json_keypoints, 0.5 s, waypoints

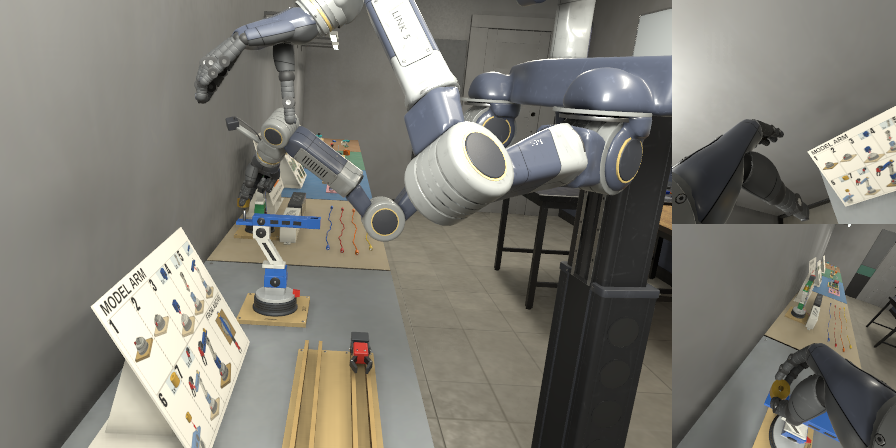R 617 -356 1093, 37 -4 -93, -7 -100 1, 22, tips 15 26 124, 24 62 125, 6 63 125, -10 43 56, -22 42 51. L 579 192 1344, 20 0 -98, -98 0 -20, 96, tips 15 12 123, 21 -106 124, 4 -106 125, -13 -107 122, -28 -104 102. Base. Camera 537 948 1378, -11 -96 -25, -99 10 5
{"right": {"points": [572.1, -351.3, 1204.4, 618.5, -334.8, 1093.0, 615.3, -376.7, 1093.4], "thumb": [15.0, 25.5, 124.4], "index": [24.0, 62.4, 125.1], "middle": [5.7, 62.7, 125.3], "ring": [-9.8, 42.5, 55.6], "little": [-21.8, 41.6, 50.7]}, "left": {"points": [554.5, 192.2, 1461.1, 522.1, 192.4, 1331.8, 635.7, 192.4, 1355.4], "thumb": [15.0, 12.0, 123.1], "index": [21.1, -105.7, 124.2], "middle": [4.0, -106.2, 125.3], "ring": [-12.5, -106.9, 121.5], "little": [-28.1, -104.4, 102.2]}, "base": [0.0, 0.0, 0.000]}

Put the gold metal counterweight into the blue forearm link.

{"right": {"points": [570.5, -352.2, 1202.5, 615.8, -343.9, 1091.0, 613.6, -370.7, 1091.3], "thumb": [15.4, 46.6, 118.4], "index": [22.1, 52.3, 121.7], "middle": [5.6, 53.0, 121.2], "ring": [-10.1, 42.0, 55.8], "little": [-21.4, 41.3, 51.0]}, "left": {"points": [553.2, 191.8, 1462.1, 520.9, 191.9, 1332.8, 634.4, 192.0, 1356.4]}, "base": [0.1, 0.0, 0.000]}
